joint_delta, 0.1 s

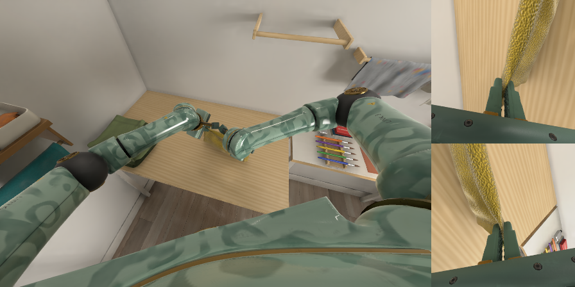R joints 76 38 -108 120 78 -122 87, 413 -226 959, 43 -41 -81, 56 -57 59, 5. L joints 63 5 -79 70 62 -63 -51, 553 -90 955, 41 -41 -81, -57 58 -58, 6. Torso joints 431. Base. Head -14 54. Camera 108 -18 1458, 56 -14 -81, -25 -97 0

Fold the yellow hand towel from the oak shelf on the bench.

R481474487499500482543495 L480531493543479503516501 B500500500 E500499
